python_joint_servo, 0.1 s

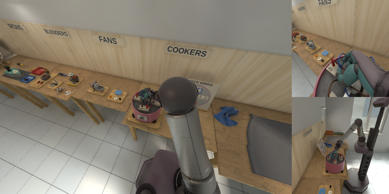R joints -55 41 -23 106 -62 -41 105, 426 446 182, -32 60 -73, 87 49 3, 0, tips 20 35 106, 18 56 110, 6 45 63, -10 43 56, -22 42 51. Torso joints 696. Base. Camera 9 189 795, 56 28 -78, 45 -89 0
arm.servo_j([-0.963, 0.714, -0.402, 1.845, -1.086, -0.717, 1.826])
arm.gripper.move(0.000)
arm.move_thumb(0.020, 0.035, 0.106)
arm.move_index(0.018, 0.056, 0.110)
arm.move_middle(0.006, 0.045, 0.063)
arm.move_ring(-0.010, 0.043, 0.056)
arm.move_little(-0.022, 0.042, 0.051)
torso.move(0.696)
base.move(0.000, 0.000, 0.000)

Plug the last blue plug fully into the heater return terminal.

arm.servo_j([-0.969, 0.723, -0.406, 1.849, -1.080, -0.721, 1.823])
arm.move_thumb(0.021, 0.060, 0.089)
arm.move_index(0.025, 0.031, 0.090)
arm.move_ring(-0.010, 0.042, 0.056)
torso.move(0.695)
